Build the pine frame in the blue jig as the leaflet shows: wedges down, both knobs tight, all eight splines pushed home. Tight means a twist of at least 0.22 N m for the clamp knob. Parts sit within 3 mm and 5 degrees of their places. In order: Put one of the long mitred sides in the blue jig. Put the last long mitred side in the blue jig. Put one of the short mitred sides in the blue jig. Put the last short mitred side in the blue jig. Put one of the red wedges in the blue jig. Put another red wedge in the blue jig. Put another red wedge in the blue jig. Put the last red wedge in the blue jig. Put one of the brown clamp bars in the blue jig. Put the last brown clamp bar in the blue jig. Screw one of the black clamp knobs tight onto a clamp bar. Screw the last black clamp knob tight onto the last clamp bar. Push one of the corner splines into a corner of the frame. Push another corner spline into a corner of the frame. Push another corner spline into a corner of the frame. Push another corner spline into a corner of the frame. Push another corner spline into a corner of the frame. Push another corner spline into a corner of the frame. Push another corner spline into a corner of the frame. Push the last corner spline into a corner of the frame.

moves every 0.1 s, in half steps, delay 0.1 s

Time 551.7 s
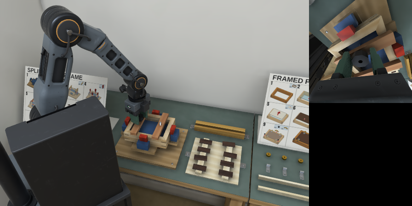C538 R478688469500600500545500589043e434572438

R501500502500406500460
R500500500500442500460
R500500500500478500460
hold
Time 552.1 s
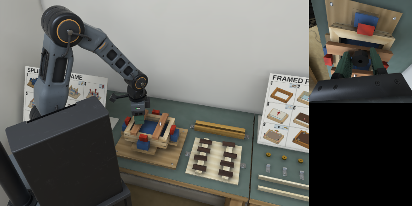C538 R478688469499600500491500600043e434572439

R500500500500500500460
hold
R500500500500506500500
R500500500500536500500
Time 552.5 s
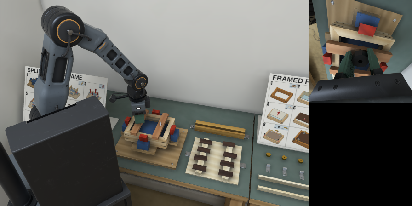C538 R478688469500600500491500600033e434572439

R499500498500568500500
R499500498500596500500
R499500498500612500500
R499500498500618500500
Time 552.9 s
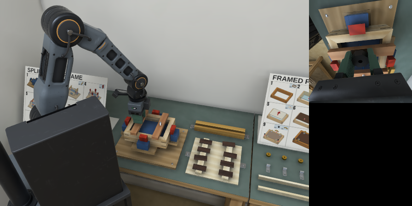C538 R478688469500600500544500590033e434572438

R499500498500618500500
R497500500500620500500
R497500500500620500500
R497500500500620500500
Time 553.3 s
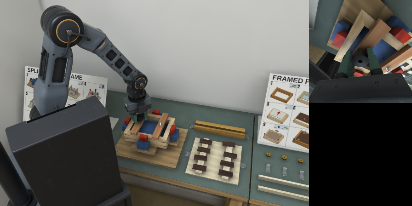C538 R478688468500600500597500524033e433572438

R497500500500620500500
R497500500500620500500
R498500501500620500500
R498500501498620501500
